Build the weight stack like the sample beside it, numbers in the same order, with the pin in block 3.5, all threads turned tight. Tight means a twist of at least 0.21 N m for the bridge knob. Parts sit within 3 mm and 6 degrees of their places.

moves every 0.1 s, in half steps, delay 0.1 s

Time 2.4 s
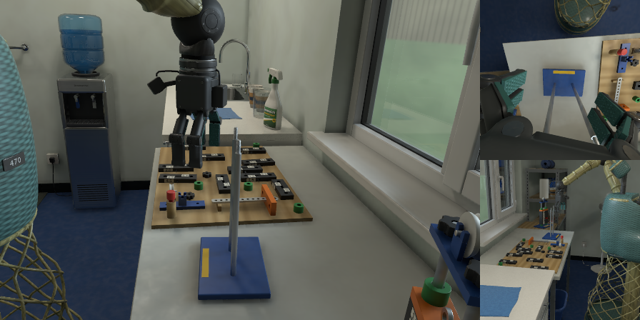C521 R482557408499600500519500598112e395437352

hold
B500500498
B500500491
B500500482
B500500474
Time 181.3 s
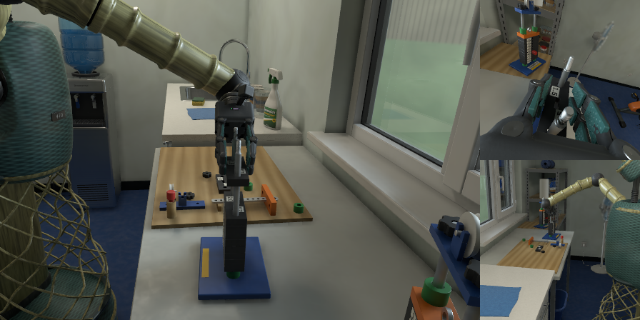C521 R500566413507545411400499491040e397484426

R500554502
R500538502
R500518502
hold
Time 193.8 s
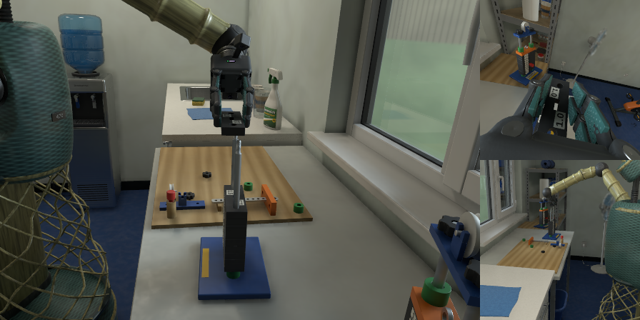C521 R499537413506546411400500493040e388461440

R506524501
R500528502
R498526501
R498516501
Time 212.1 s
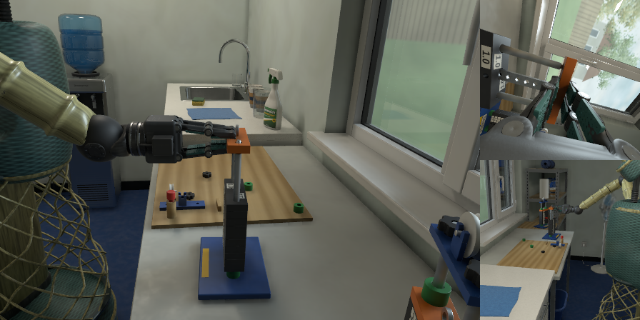C521 R494551414600499507499400501015e342481388

R500510502e508504502
R500506502e504504499
hold
hold
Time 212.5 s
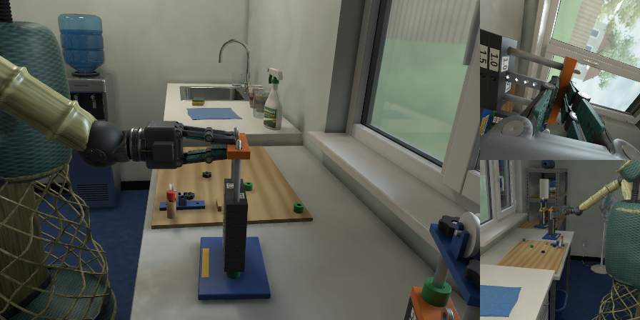C521 R495554414600499507499400501015e343482388

hold
R500512502
R500528502
R500540500
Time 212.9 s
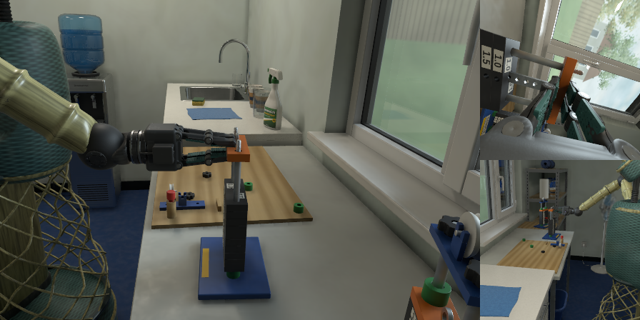C521 R494556414600499507499400501015e344484388

R500546500
R500544500
R500544502500500500500
R500536502
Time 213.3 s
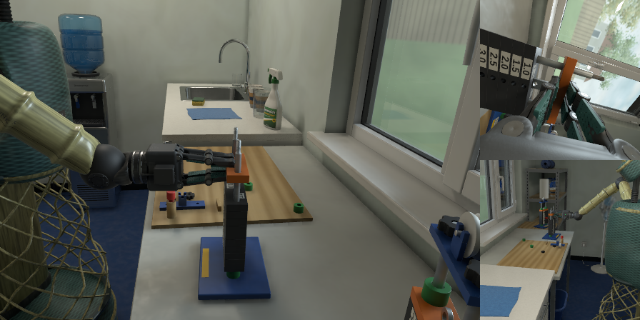C521 R495567414600499507499400500015e348489386

R500528502498500500500
R500514502
R500502502
hold
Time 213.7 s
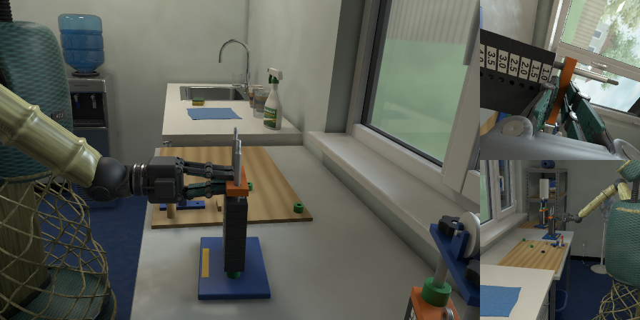C521 R495571414600499507499400500015e350491386

hold
R498498501500500500510
R498498501500500500504
R500500502
hold
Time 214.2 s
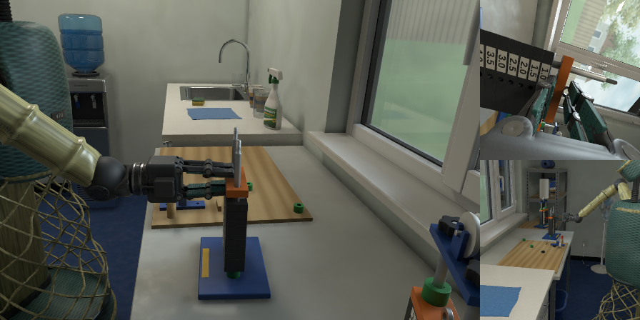C521 R494571414600500507500400500021e350491386

hold
hold
R491498502
R475498500
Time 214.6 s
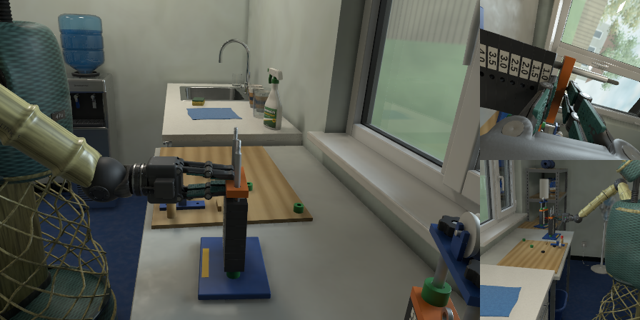C521 R494571414600500507500400500020e349491386

R459496499e467496490
R445492498
R436486500
R433478507499500504500
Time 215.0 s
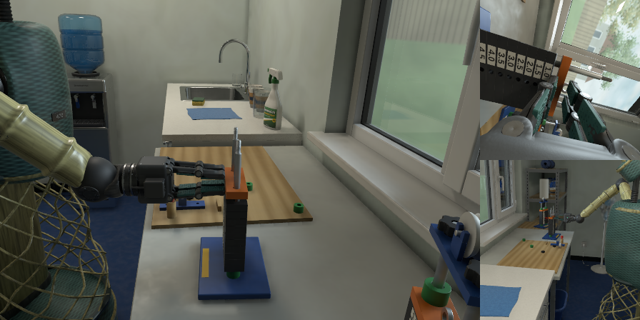C521 R486571414600499507499400500019e340490383

R454476522497500512525
R484474542495498519500
R511472560496498528500
R526470576496498536500e547378597
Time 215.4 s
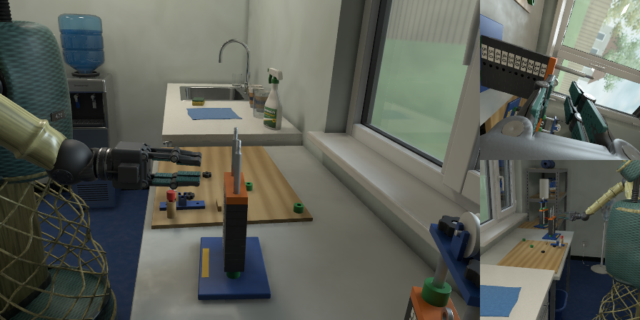C521 R478566419599509508509400502044e336477389

R533472581495496540500e559372618
R537476580495496540500
R542482577495496538500
R545488574497494538500
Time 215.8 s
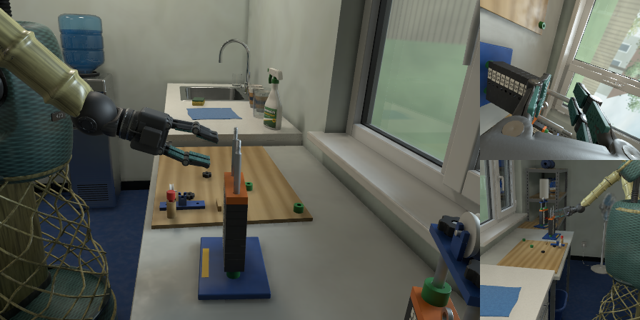C521 R485560436592537509536407507044e348454414

R547494570497494538500
R552500567499492539500
R558508567499490539500
R562516561500490537500
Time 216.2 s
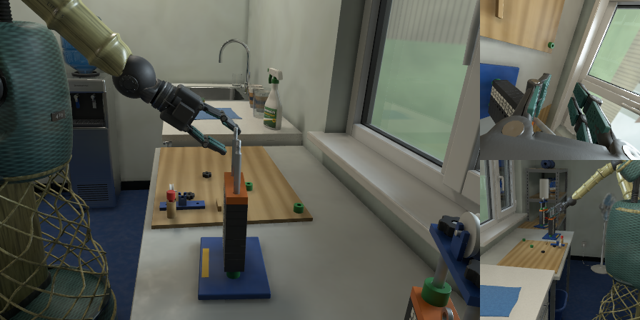C521 R496560451578562513561421510044e361447431

R563526558500490537500
R566534552498490536500
R569542547496490536500e597546541
R571550541494492536500e604556547
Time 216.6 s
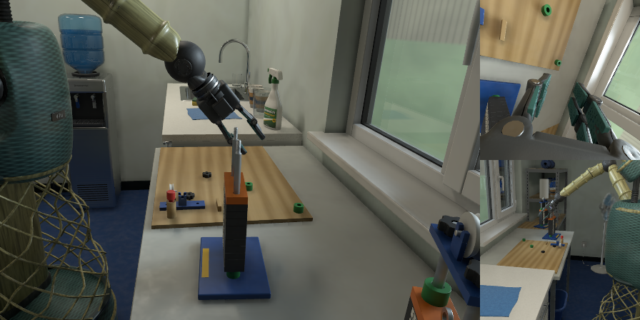C521 R510566463557581517579441517044e381454441

R571558537491492537500
R570562533488492534500
R571568531486492534500
R572572525486494534500
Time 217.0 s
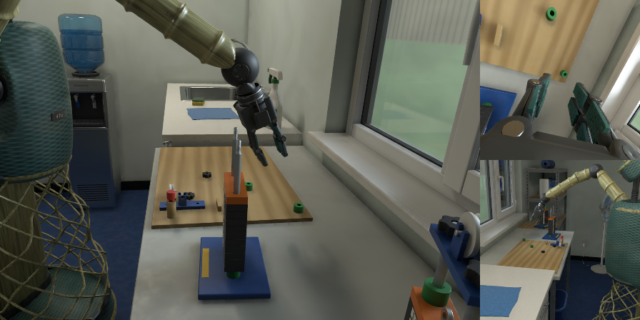C521 R525579471531594514590466526044e404470455

R571574521484494533500
R570574518485494531500
R558562517486494525500
R542548512490496518500
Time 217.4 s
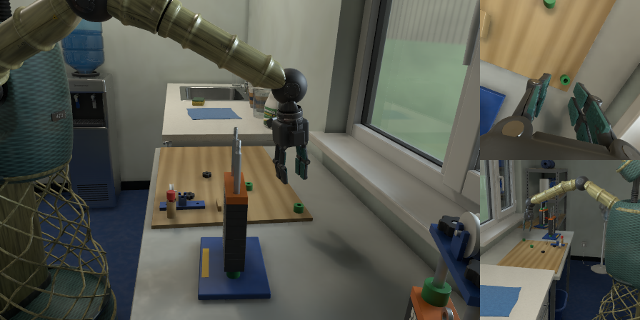C521 R540595476506600504594493533044e426498471

R524526503492498508500
R508510500
hold
hold
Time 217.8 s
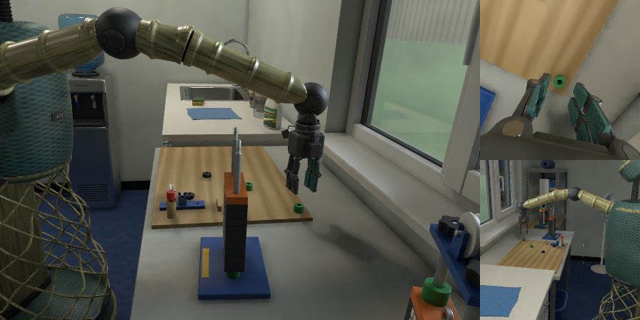C521 R545600477500600500594500534044e430507476

hold
hold
hold
R500498500
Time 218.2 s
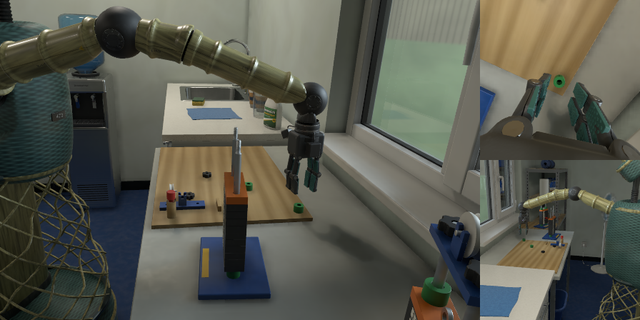C521 R545600477500600500594500534044e429506476

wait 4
R500500500
hold
hold
R500500500
hold
hold
R498522500
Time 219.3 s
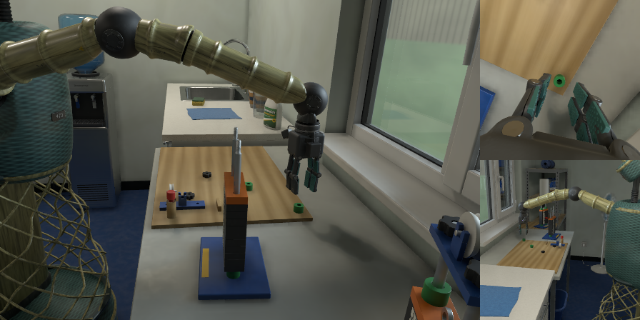C521 R545600476500600500594500534044e430507475

R498542501
R500552502
R502548500e508530494
R500544500
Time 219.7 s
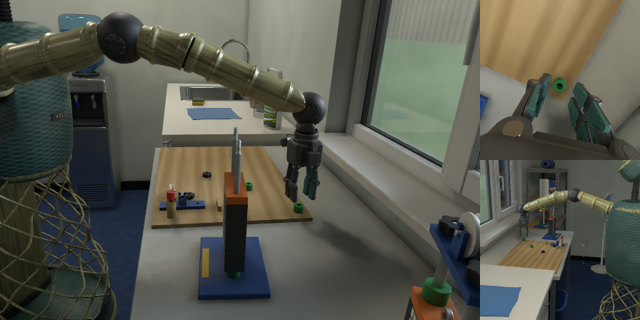C521 R545609477500600500594500534044e431512475

R498536500
R500518500
R500506502
hold
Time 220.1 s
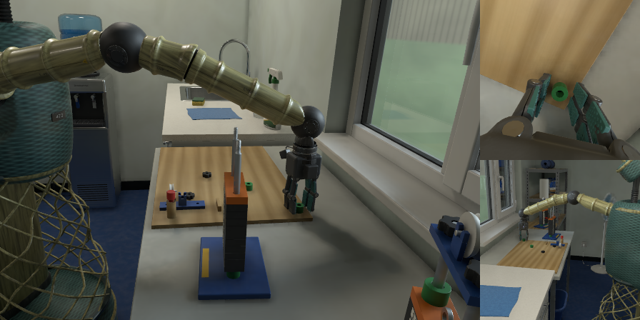C521 R545615476500600500594500534044e432515475

R498500500500500500470
R500498500
hold
hold
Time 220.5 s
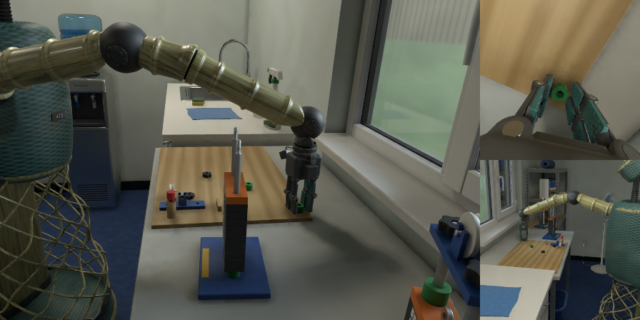C521 R545615476500600500594500534023e432515475

hold
hold
R500478500
R498452500
R497422497
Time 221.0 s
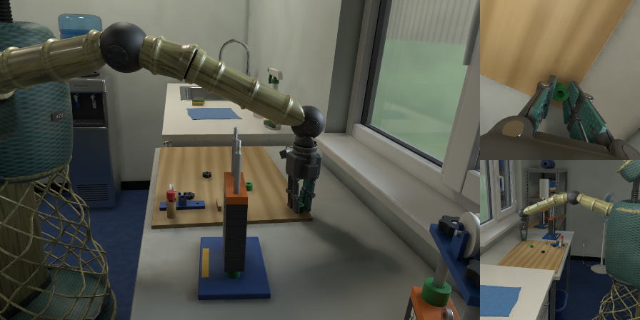C521 R545612476500600500594500534023e431512475

R494406492
R490398483
R485398474
R483398465
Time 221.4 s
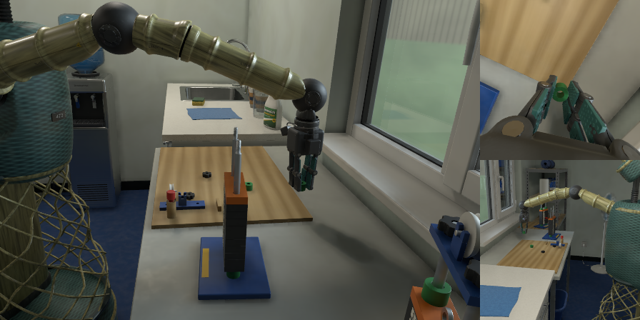C521 R543592474501600500594499534023e426499473

R481400459500498502500e470450470
R477404456e470452469
R474410451501498502500
R471412446502498500500
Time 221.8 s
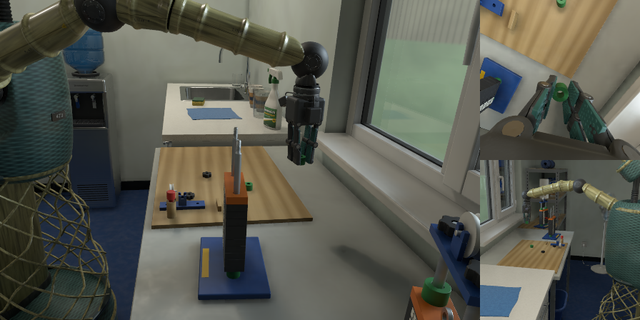C521 R539571465500600500594500535023e420488467

R469418439500498500500
R465426430500496500500
R461438421
R458452414500496502500
